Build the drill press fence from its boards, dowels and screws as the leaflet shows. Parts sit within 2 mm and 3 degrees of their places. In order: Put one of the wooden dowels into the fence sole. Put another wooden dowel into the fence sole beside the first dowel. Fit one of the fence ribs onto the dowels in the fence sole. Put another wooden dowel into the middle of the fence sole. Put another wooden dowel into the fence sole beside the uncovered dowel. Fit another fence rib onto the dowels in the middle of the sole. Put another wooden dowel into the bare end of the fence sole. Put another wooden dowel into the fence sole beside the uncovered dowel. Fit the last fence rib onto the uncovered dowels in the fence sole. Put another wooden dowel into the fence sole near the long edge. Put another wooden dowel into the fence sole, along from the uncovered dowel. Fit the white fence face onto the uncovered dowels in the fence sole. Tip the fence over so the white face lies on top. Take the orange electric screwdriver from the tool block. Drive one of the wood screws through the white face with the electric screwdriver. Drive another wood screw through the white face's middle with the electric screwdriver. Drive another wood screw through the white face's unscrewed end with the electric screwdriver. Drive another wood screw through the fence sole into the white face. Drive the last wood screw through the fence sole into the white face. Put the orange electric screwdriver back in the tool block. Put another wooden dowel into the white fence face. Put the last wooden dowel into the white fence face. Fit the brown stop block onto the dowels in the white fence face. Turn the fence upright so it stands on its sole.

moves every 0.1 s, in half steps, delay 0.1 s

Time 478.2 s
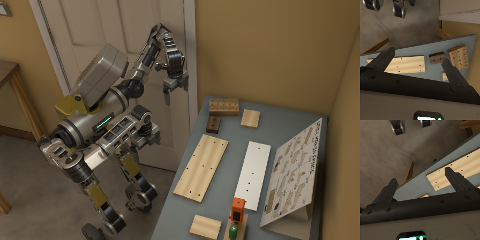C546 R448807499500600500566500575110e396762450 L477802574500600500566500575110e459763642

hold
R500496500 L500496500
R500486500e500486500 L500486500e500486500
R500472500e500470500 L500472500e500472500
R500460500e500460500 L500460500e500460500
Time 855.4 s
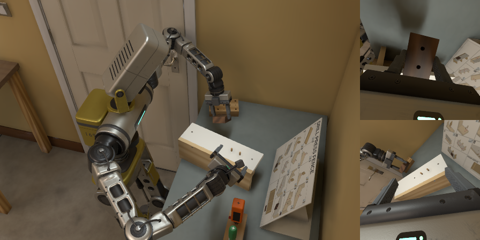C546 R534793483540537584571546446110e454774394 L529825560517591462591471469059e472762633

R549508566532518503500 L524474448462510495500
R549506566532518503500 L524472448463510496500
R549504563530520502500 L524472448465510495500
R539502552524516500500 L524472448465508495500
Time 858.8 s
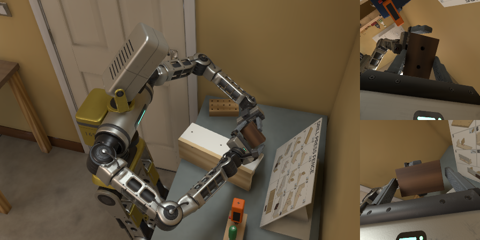C546 R555795511555511583559564451110e472787416 L554796510496482402576436509059e504781606

R500500500500500500460
R500500500500500500460
R500500500500500500460
R500500500500500500490
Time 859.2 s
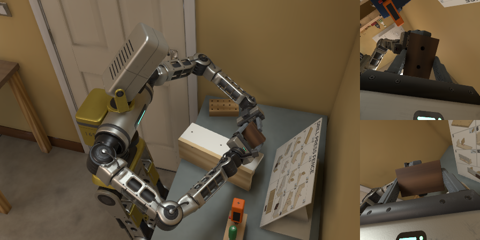C546 R555796511555511582559564451090e472787416 L554796510496482402577436509059e504781606

R500500500500500500490
R500500500500500500490
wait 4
L500500500500500500523
hold
hold
hold
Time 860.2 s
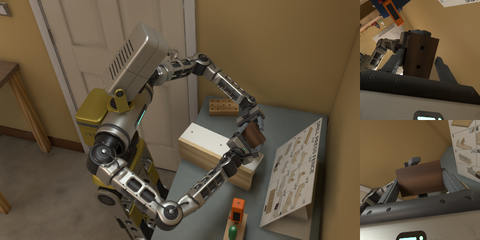C546 R555796511555511582559564451090e472787416 L554796510497482402576436509082e504781606

L500502510
L499504529
R500498493 L502510550
R498496479 L502512567
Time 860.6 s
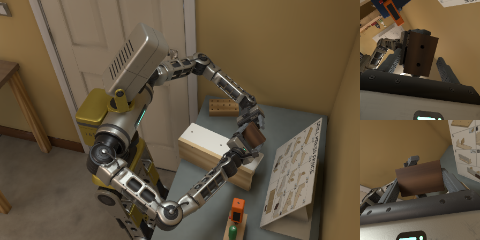C546 R555796510555511582559564451090e472787416 L554796514497482402576436509082e502780609

R498496472497498500500 L503512563502502497500
R497498476490494500500 L500508539509502491500
R497500481480492501500 L498510520516504487500
R491504481472490502500 L499510519524506480500
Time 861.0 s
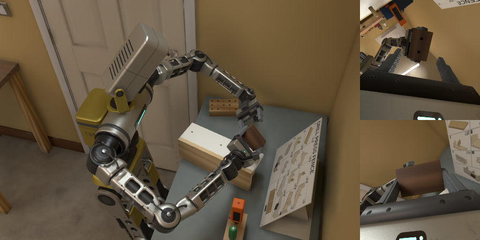C546 R555795505553516583560562450090e471783412 L554799524495487401574433505082e500778612

R485508490467488502500 L498510523529508476500
R479514505466486500500 L497510525529508476500e500466510
R477518516466486500500 L494508525529508476500
R476518520467488502500 L490502522529508476500
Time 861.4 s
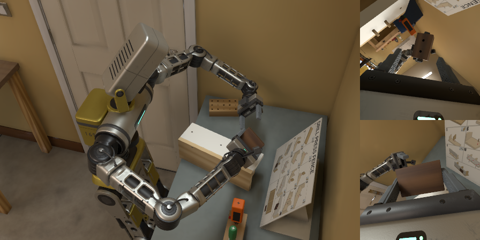C546 R552797504547533582564551443090e473773411 L554801529490506401563423489082e499773614

R478518521466488503500 L486498520529508476500
R478518521464488502500 L483494517529508476500
R479518520466486500500 L482492515529506476500
R479518520466486500500 L482490512529506476500
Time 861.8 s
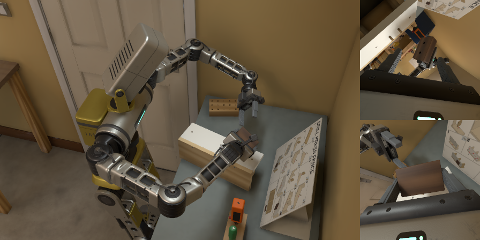C546 R547801509538556573570534438090e479757417 L551800533487531406546418466082e496766619

R480518518467488502500 L483490510529508476500
R480520518467488502500e518450547 L483490510529508476500
R481522516466488500500e516456547 L483490510529508476500
R482522515466486500500e516468550 L483488510529508476500
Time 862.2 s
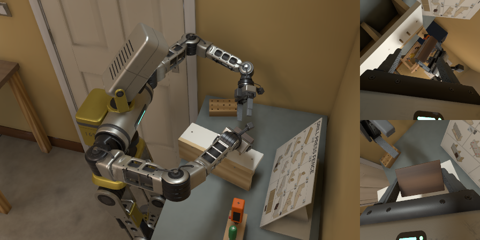C546 R543805513531571563575522438090e482749423 L548799535489550414531420449082e493762621

R486526510464486502500 L481488509529508476500
R491528503466488503500 L484488509529508476500
R496528499470490501500 L484488509529508476500
R497524498477492501500 L484486509529508476500
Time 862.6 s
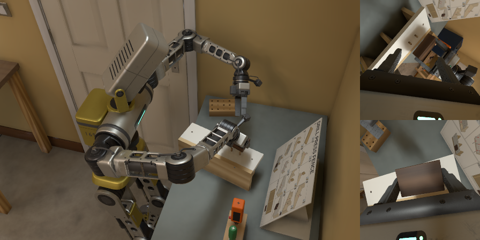C546 R540811515525586545581507442090e485744434 L544796538496569428514429431082e491758623

R497514498486494500500 L484486509529508476500
R500506497 L484486509529508476500
L484486509529508476500
L487484508529508476500
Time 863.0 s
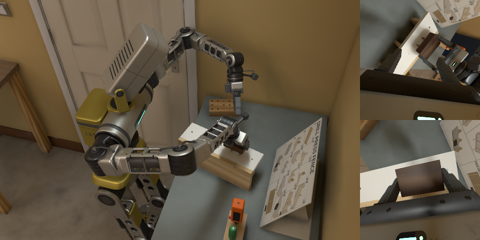C546 R540814514523591535583500445090e486743439 L540793540507584446496446416082e490755623

L487484508528508478500
L486484510528506478500
L486484510529506476500
L486484510529508476500
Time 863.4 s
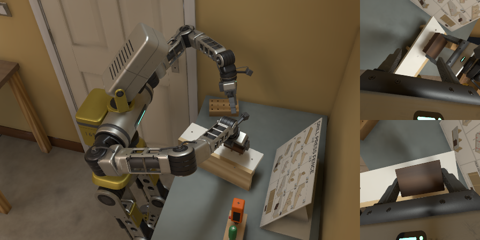C546 R540814514523590536583500445090e486743439 L538789542520591464484467407082e491752622

L487482508529508476500e509480491
L487482508529508476500e510478490
L487484508525506478500e508480489
L490488508519506484500
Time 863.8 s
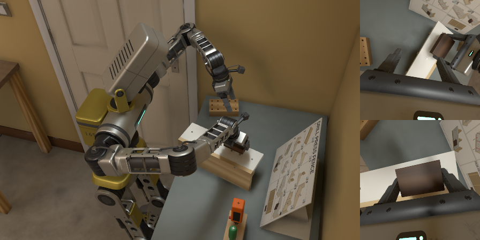C546 R540814514523590536583500445090e486743439 L535786543534592480475488404082e492749621

L495492504512504489500
L497496500
hold
hold
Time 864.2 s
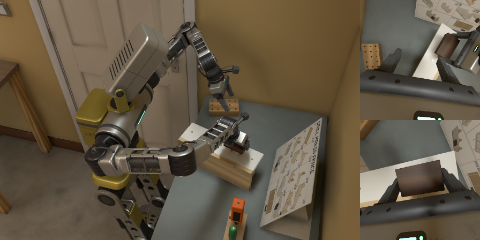C546 R540814514523590536583500445090e486743439 L533784544541590488472500404082e493747619

hold
R500518500
R500536500
R500534500
R500520500
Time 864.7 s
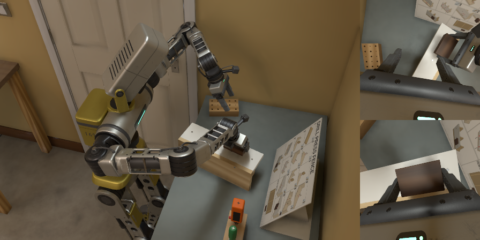C546 R540819514523590536583500445090e487746440 L534784544541590488472500404082e493747620

R500512500
R500512500
R500512500
R500512500
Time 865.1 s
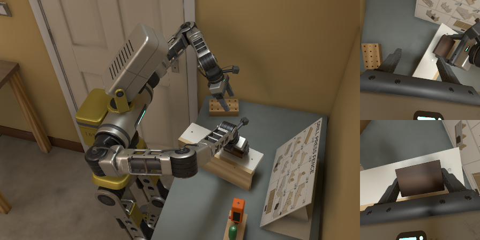C546 R540822514523590536583500445090e487747440 L533784544541590488472500404082e493747620

R500512500500500500500
R500518500
R500522500
R500524500
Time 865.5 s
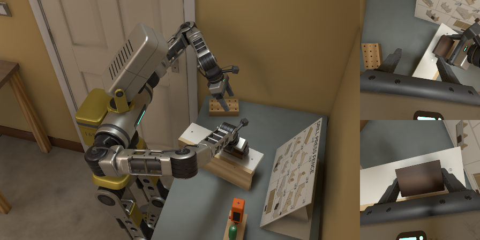C546 R540823514523590536584500445090e487748440 L533784544541590488472500404082e493747620

R500524500
hold
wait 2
R500512500
R500504500497500500512
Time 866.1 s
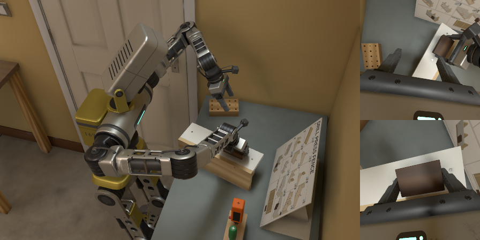C546 R540823514523590536584500445090e487749440 L533784544541590488472500404082e493747620

R500502500
hold
R500498500501500498500
R500496500
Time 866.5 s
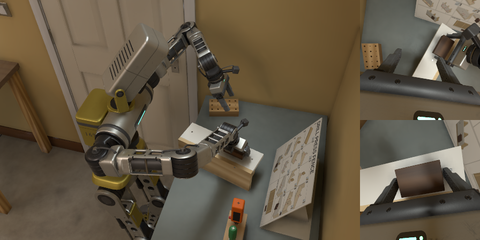C546 R540824514523591535584500445102e487748440 L533784544541590488472500404082e493747620

R502484501
R500468503
R502460504
R503462502
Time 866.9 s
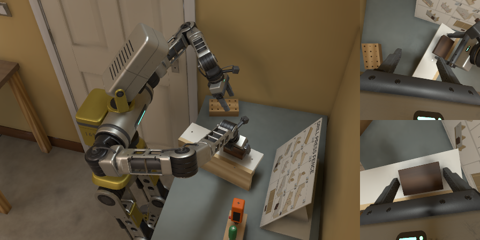C546 R540819515523590536584500445102e487746440 L533784544541590488472500404082e493747620

R502478501
hold
hold
R500500500500500500460
